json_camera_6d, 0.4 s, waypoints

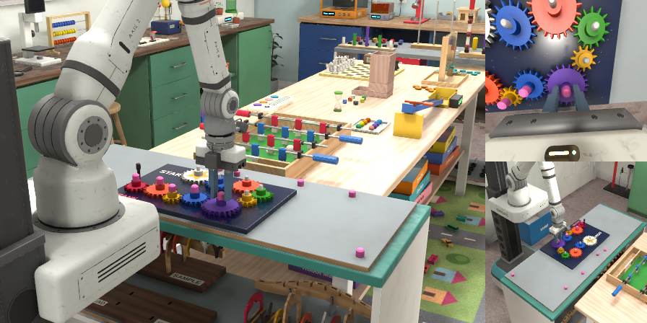R -51 77 1483, 0 94 34, 87 16 -46, 27. Base. Camera 637, 0 -94 -34
{"arm": {"position": [-0.051, 0.077, 1.483], "rotation": [0.489, -0.300, 0.819, 0.872, 0.165, -0.461], "gripper": 0.027}, "base": [0.000, 0.000, 0.000]}

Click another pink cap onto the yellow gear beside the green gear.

{"arm": {"position": [-0.042, 0.036, 1.462], "rotation": [0.489, -0.300, 0.819, 0.872, 0.165, -0.461], "gripper": 0.027}, "base": [0.000, 0.000, 0.000]}
